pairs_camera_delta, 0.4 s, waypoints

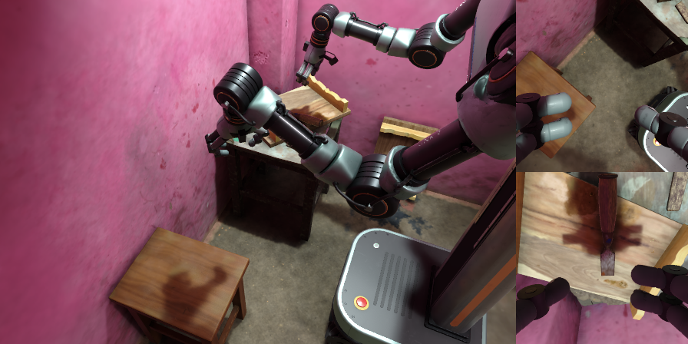R 180 -335 1312, -13 60 79, -57 61 -55, 50, tips 0 -36 135, 12 31 131, -12 31 131. L -50 -59 877, -6 39 92, 96 -24 16, 52, tips 0 37 136, 12 -32 131, -12 -32 131. Camera 1421, -2 -68 -73

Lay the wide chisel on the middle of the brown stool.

R: position x=-25 y=+2 z=+8 rotation rx=+1.0 ry=+0.4 rz=+2.3 grip=-5 thumb thumb_x=+0 thumb_y=+4 thumb_z=-6 index index_x=+0 index_y=-1 index_z=+0 middle middle_x=+0 middle_y=-1 middle_z=+0 | L: position x=-24 y=-52 z=+10 rotation rx=+6.3 ry=+7.7 rz=+14.8 grip=-6 thumb thumb_x=+0 thumb_y=-5 thumb_z=-4 index index_x=+0 index_y=+3 index_z=-2 middle middle_x=+0 middle_y=+3 middle_z=-2
